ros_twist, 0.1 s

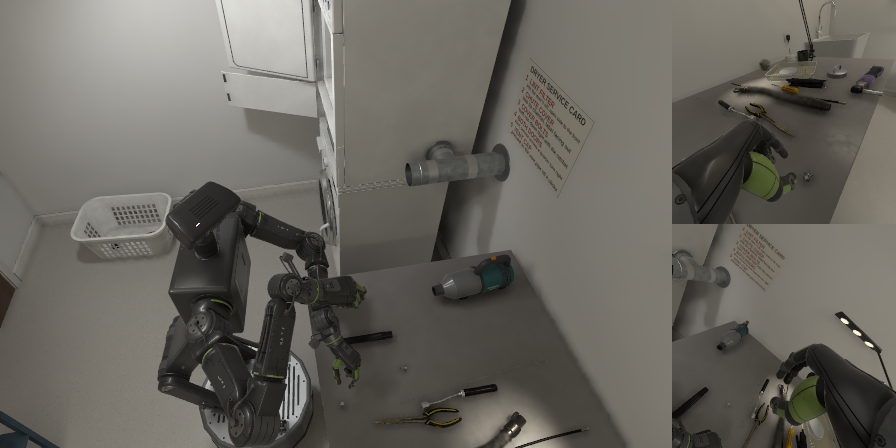R 419 -187 506, 30 7 -95, 92 25 30, 26, tips 15 26 124, 23 67 125, 7 67 125, -10 40 66, -22 39 59. L 403 -235 95, -13 -48 -87, -90 42 -10, 13, tips 15 -27 124, 15 -66 125, 6 -44 75, -10 -40 66, -21 -39 59. Base. Camera 373 -818 1492, 2 68 -73, 100 -5 -2

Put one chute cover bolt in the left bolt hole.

right_twist: {linear: {x: 0.000, y: 0.000, z: 0.000}, angular: {x: 0.00, y: 0.00, z: 0.00}}
right_gripper: {position: 0.026}
right_thumb: {thumb_x: 0.000, thumb_y: 0.000, thumb_z: 0.000}
right_index: {index_x: 0.000, index_y: 0.000, index_z: 0.000}
right_middle: {middle_x: 0.000, middle_y: 0.000, middle_z: 0.000}
right_ring: {ring_x: 0.000, ring_y: 0.000, ring_z: 0.000}
right_little: {little_x: 0.000, little_y: 0.000, little_z: 0.000}
left_twist: {linear: {x: -0.004, y: -0.035, z: -0.026}, angular: {x: 0.00, y: 0.28, z: -0.11}}
left_gripper: {position: 0.013}
left_thumb: {thumb_x: 0.000, thumb_y: 0.000, thumb_z: 0.000}
left_index: {index_x: 0.000, index_y: 0.000, index_z: 0.000}
left_middle: {middle_x: 0.000, middle_y: 0.000, middle_z: 0.000}
left_ring: {ring_x: 0.000, ring_y: 0.000, ring_z: 0.000}
left_little: {little_x: 0.000, little_y: 0.000, little_z: 0.000}
cmd_vel: {linear: {x: 0.000, y: 0.000}, angular: {z: 0.00}}
